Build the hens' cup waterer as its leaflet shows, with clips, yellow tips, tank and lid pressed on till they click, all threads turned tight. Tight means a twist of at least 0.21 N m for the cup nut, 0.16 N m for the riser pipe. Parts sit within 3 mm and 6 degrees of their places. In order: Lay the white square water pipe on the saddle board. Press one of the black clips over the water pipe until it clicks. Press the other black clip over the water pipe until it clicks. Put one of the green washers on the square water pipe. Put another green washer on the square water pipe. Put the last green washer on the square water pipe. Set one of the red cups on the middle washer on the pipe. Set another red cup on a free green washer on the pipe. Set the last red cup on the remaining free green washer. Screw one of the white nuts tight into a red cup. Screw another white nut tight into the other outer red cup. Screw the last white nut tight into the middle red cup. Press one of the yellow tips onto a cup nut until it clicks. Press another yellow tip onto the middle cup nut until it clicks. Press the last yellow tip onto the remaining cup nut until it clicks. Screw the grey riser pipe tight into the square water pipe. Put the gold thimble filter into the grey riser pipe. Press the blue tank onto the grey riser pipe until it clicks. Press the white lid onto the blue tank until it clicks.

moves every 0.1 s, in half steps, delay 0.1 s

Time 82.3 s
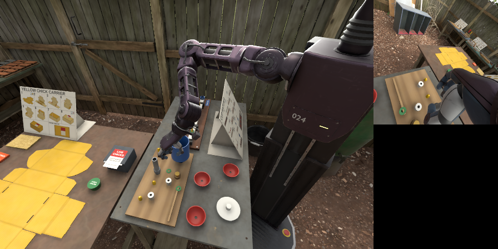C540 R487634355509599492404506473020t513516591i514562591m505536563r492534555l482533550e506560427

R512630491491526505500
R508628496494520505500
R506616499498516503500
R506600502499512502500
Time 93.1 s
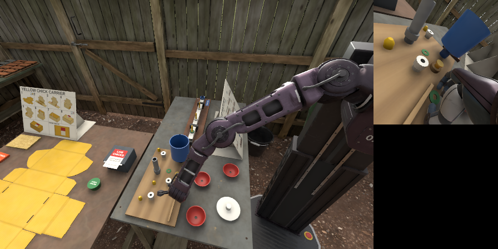C540 R494686352500600500510500600020t513517590i514562591m505536563r492534555l482532550e529590349

hold
Rt501505500i501495500
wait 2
Ri500495500
Rt500501500
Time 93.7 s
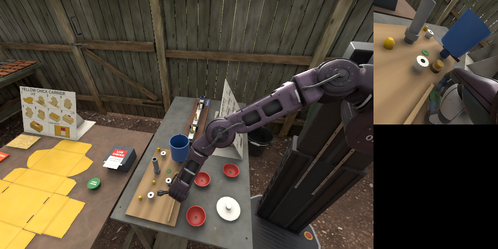C540 R493686352500600500510500600013t514521590i515557591m505536563r492534555l482532550e529590349

Rt500498500i500496500
R501500498t500499500i500499500
Rt500503499i500498499m500500498r500500499l500501499
Ri500498499m500500497r500500497l500500498
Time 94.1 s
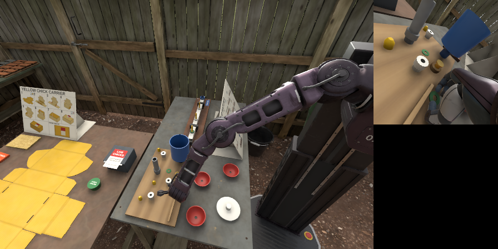C540 R493686352500600500510500600012t514520590i515554591m505536563r492534555l482532550e529591349

Rt501505499i501496499
R502500501500502500500i501495499m500500497l500500498
Rt500505498i501494498m500500497r500500498l501500498
Rr500500498
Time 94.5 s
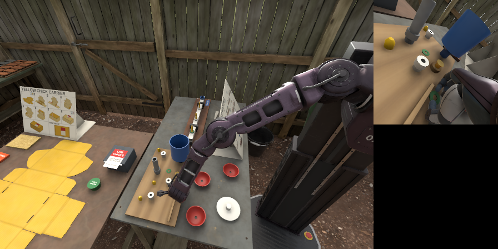C540 R493686352500600500510500599011t514522591i515554591m506536559r492534553l482533548e529591349

Rm500500497r500500498l501501498
hold
R503496500m500500497r500500498l500500498
R503486500
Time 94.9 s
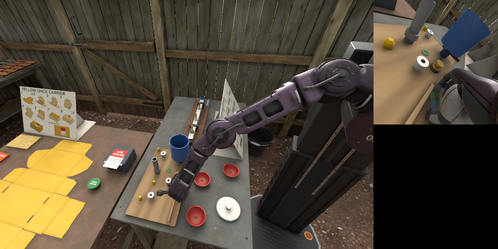C540 R493686352500600500511500599011t514522591i515554591m506537555r492534550l483534545e530591349

R503470500
R503452502m500501499r499501498l500501499
R503438502
R502440501
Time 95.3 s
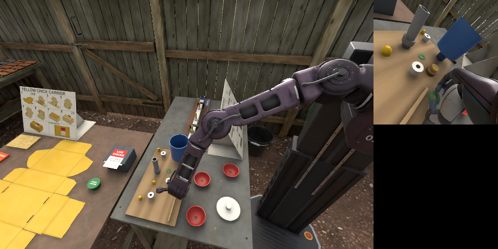C540 R493679352500600500511500599011t514522591i515554592m506537554r492534548l482534544e526585353

R503454500
R503474500500500500500
hold
Rm500500499r500501499l500501499
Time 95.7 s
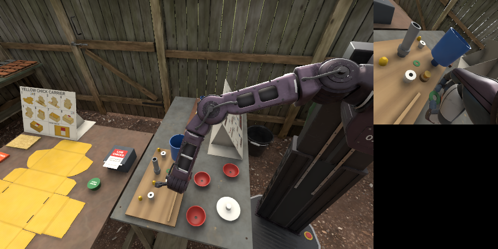C540 R493671352500600500510500599011t514522591i515554592m506537553r491534548l482534543e523577359

hold
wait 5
R502494501
R502484501e500486497
R503470500e501470496
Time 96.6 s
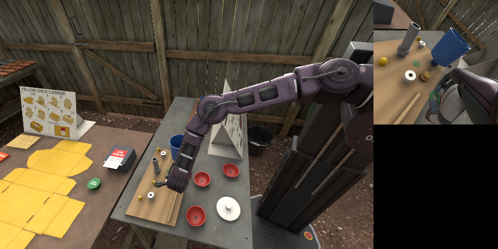C540 R493671352500600500511500599011t514522591i515554592m506537552r491535547l482535542e523577359

R504456498e501458496
R503446500e499450502
R502440501e498446506
R502444501e499450504
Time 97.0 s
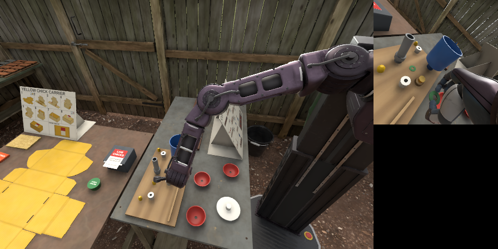C540 R493661352500600500511500599011t514522591i515554592m506537552r491535547l482535542e523568359

R503448500e500452500
R504452498e500454497
R502454497e500456497
R501456498e501460498
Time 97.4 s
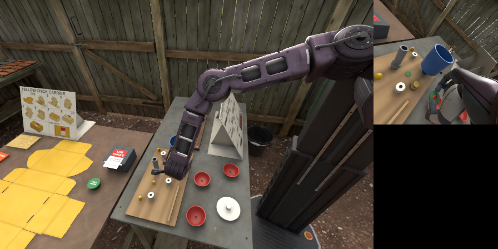C540 R494651352500600500511500599011t514522591i515554592m506537552r491535547l482535542e523557360

R502456501e501460498
R503460500e502460494
R503470500e502468491
R503484500e502484494
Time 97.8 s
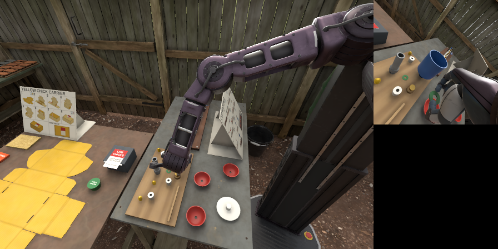C540 R493642352500600500511500599011t514522591i515554592m506537552r491535547l482535542e523549359

hold
hold
hold
hold
hold
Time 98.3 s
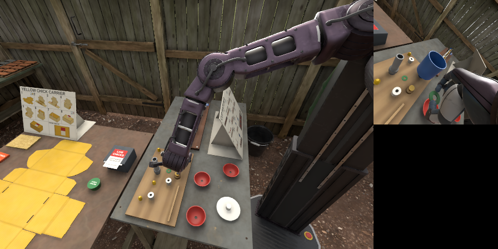C540 R493641352500600500511500599011t514522591i515554592m506537552r491535547l482535542e523546359

B500499498
B501495489
B502489476
R499500502 B504483461
B504477448
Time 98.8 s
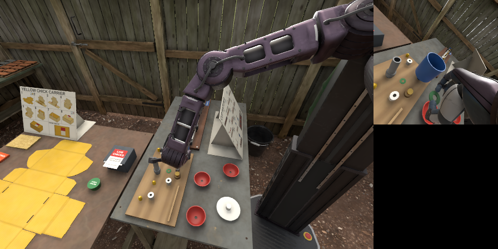C540 R492641357500600500514500599011t514522591i515554592m506537552r491535547l482535542e521546363

B505473438
B505470432
B505468428
B505467426
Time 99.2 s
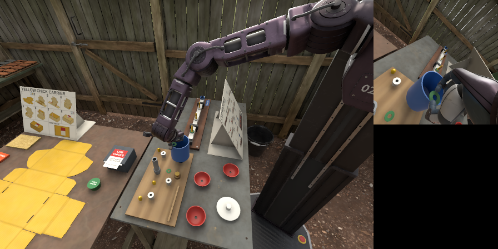C540 R484642387500600500531500595011t514522591i515554592m506537552r491535547l482535542e514547387

B505468428
B505471435
B504475443
B503480453
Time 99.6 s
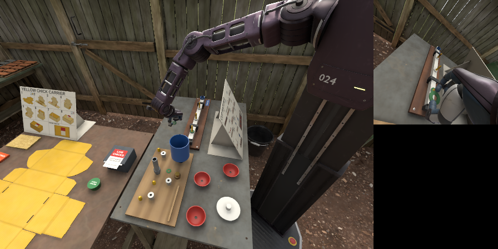C540 R482642424500600500550500586011t514522591i515554592m506537552r491535547l482535542e512546418

B503486467
B502492481
hold
hold
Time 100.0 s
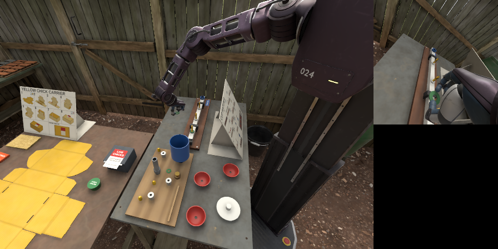C540 R485641443500600500559500580011t514522591i515554592m506537552r491535547l482535542e513546433

hold
hold
hold
R502496507
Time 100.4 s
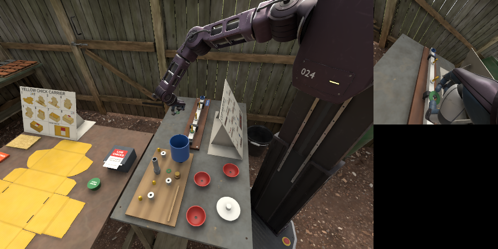C540 R485641442500600500559500580011t514522591i515554592m506537552r491535547l482535542e513546433

R505490514502502501500
R508488526502506501500
R511490539502510501500
R511492554502514504500
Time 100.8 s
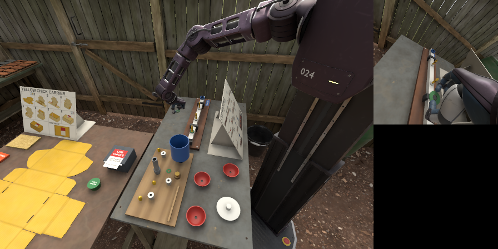C540 R485640446499600500561500579011t514522591i515554592m506537552r491535547l482535542e514545435

R513494565504516505500
R516494578505518504500
R520492586506522505500
R523490588508522503500
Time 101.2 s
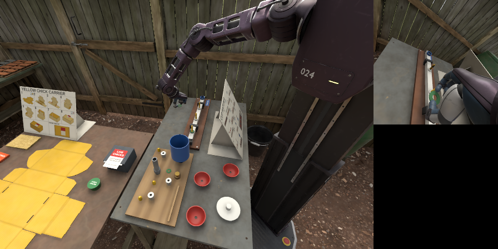C540 R488639459497600503569500572011t514522591i515554592m506537552r491535547l482535542e517545439

R526488588509522505500
R534484584508520506500
R543480579510520507500
R555474570510518507500
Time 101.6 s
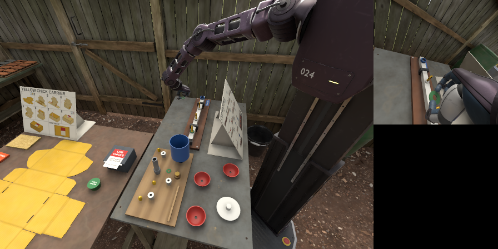C540 R492637478495599508580499561011t514522591i515554592m506537552r491535547l482535542e520545443

R564470562510518507500
R569470548508518506500
R568470540509516505500
R561474532508514503500
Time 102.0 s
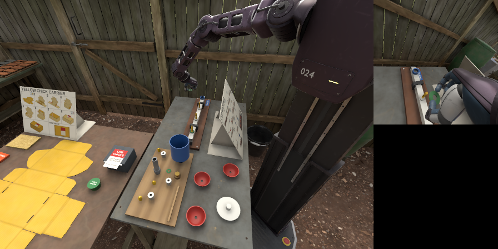C540 R504632491491598516587500549011t514522591i515554592m506537552r491535547l482535542e526538451

R555482527505512504500
R546494523503510502500
R535502517503506500500
R521512509503504500500
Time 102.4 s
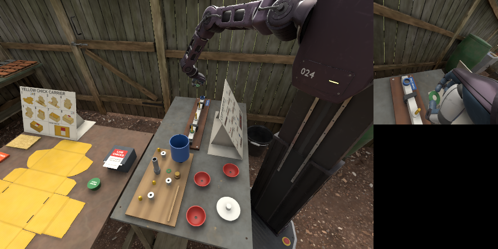C540 R516628498490597521591501542011t514522591i515554592m506537552r491535547l482535542e530531455

R510518500
R502512497
hold
hold
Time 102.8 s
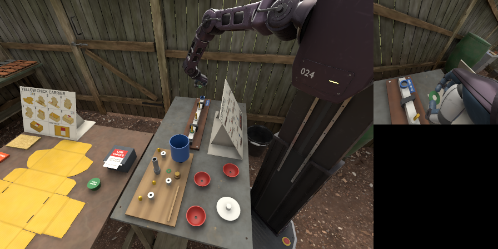C540 R518631500490597522592500540011t514522591i515554592m506537552r491535547l482535542e530534455

hold
hold
hold
R499498494
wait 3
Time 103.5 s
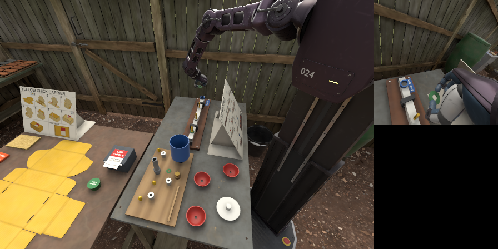C540 R518631499490597522592500540011t514522591i515554592m506537552r491535547l482535542e530534455

R501502498
R501512498e495518496
R501528496e497532498
R499542494e497546498
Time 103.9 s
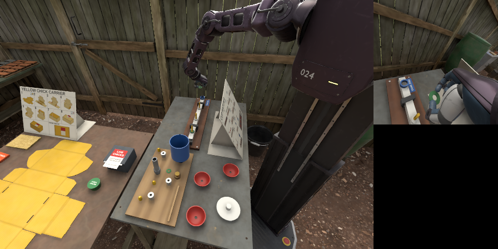C540 R518633499490597522592500540011t514522591i515554592m506537552r491535547l482535542e530535454

R501552498e496558495
R501552498e496558495
R501548498e498554496
R501542496e498548499
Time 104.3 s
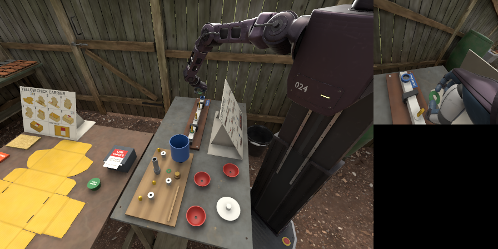C540 R518644500490597522592500540011t514522591i515554592m506537552r491535547l482535542e529545454

R501542496e498548499
R500542497e500548500
R501542498e500548500
R501542498e500548500
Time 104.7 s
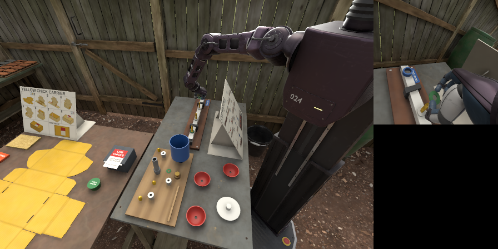C540 R518653499490597522592500540011t514522591i515554592m506537552r491535547l482535542e529555454

R501538496e502542501
R501526496e502530504
hold
hold
